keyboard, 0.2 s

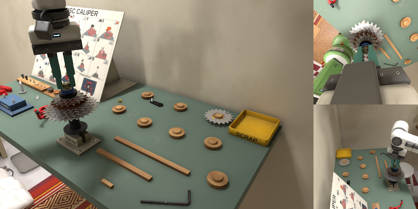R -210 224 526, 0 100 0, 93 0 36, 16. Base. Camera 395, -1 48 88, 100 2 0

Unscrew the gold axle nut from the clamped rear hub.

> q25 x16
